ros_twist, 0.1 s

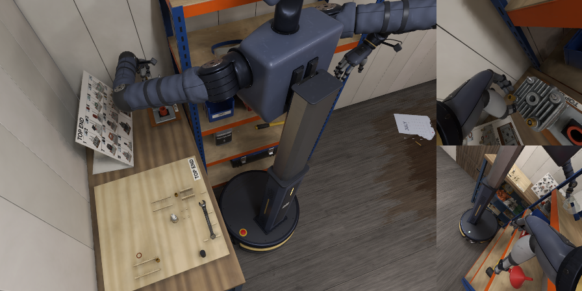R 17 -466 242, 0 0 -100, 13 99 0, 96, tips 15 -12 123, 21 106 124, 4 106 125, -13 107 122, -28 104 102. L 644 270 189, 1 1 -100, -81 58 0, 30, tips 15 -24 124, 23 -68 125, 7 -69 125, -10 -41 61, -21 -39 57. Base. Camera -430 559 1135, 47 -30 -83, -59 -81 -4

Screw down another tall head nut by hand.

right_twist: {linear: {x: 0.000, y: 0.000, z: 0.000}, angular: {x: 0.00, y: 0.00, z: 0.00}}
right_gripper: {position: 0.096}
right_thumb: {thumb_x: 0.000, thumb_y: 0.000, thumb_z: 0.000}
right_index: {index_x: 0.000, index_y: 0.000, index_z: 0.000}
right_middle: {middle_x: 0.000, middle_y: 0.000, middle_z: 0.000}
right_ring: {ring_x: 0.000, ring_y: 0.000, ring_z: 0.000}
right_little: {little_x: 0.000, little_y: 0.000, little_z: 0.000}
left_twist: {linear: {x: 0.000, y: 0.000, z: 0.000}, angular: {x: -0.01, y: -0.02, z: 1.21}}
left_gripper: {position: 0.029}
left_thumb: {thumb_x: 0.000, thumb_y: 0.000, thumb_z: 0.000}
left_index: {index_x: 0.000, index_y: 0.000, index_z: 0.000}
left_middle: {middle_x: 0.000, middle_y: 0.000, middle_z: 0.000}
left_ring: {ring_x: 0.000, ring_y: 0.000, ring_z: 0.000}
left_little: {little_x: 0.000, little_y: 0.000, little_z: 0.000}
cmd_vel: {linear: {x: 0.000, y: 0.000}, angular: {z: 0.00}}
